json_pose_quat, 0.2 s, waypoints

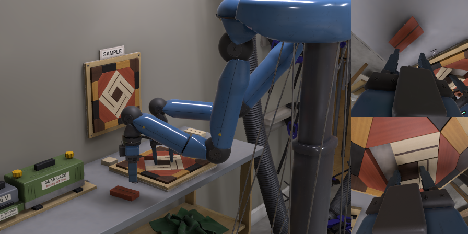R 459 143 41, -6 -6 -100, -70 -71 9, 54. L 395 386 73, 1 0 -100, 72 -70 1, 54. Base. Camera -868 1646 852, 61 -73 -30, -76 -64 0
{"right": {"position": [0.459, 0.143, 0.041], "rotation": [0.041, 0.924, -0.380, -0.018], "gripper": 0.054}, "left": {"position": [0.395, 0.386, 0.073], "rotation": [0.003, 0.922, 0.388, 0.003], "gripper": 0.054}, "base": [0.000, 0.000, 0.000]}

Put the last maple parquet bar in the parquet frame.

{"right": {"position": [0.462, 0.142, 0.052], "rotation": [0.033, 0.927, -0.374, -0.014]}}
